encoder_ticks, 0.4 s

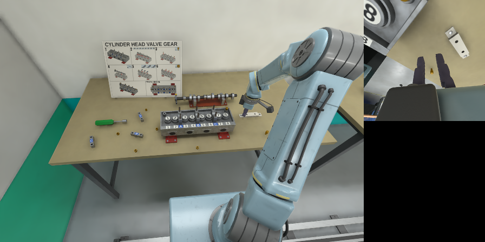R joints 33 35 16 106 -27 48 -80, 523 -178 97, 0 0 -100, 86 -51 0, 22. Torso joints 488. Base. Camera 17 178 672, 64 -5 -76, -8 -100 0
2421,2449,2233,3253,1745,2592,1137,22,488,0,0,2048

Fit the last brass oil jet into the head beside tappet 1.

2569,2458,2259,3293,1716,2547,938,22,489,0,0,2048
